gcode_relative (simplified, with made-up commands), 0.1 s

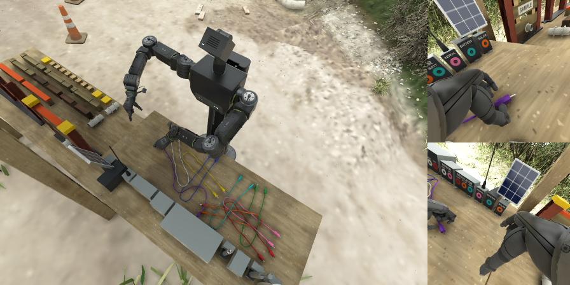R 393 -350 171, -2 26 -97, 100 9 0, 61, tips 13 -11 103, 13 89 104, 5 37 63, -8 34 56, -18 32 50. L 405 -168 18, -12 -34 -93, -94 34 0, 20, tips 14 -17 90, 14 -62 92, 5 -36 63, -8 -34 55, -18 -32 50. Base. Camera 838 416 1182, -48 -23 -85, -56 83 9

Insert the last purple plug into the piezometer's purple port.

T1 G91 G1 X0.0 Y0.0 Z0.0 A0.0 B0.0 C0.0 S60.4
T2 G91 G1 X0.1 Y0.1 Z-2.2 A0.0 B0.0 C0.0 S20.2
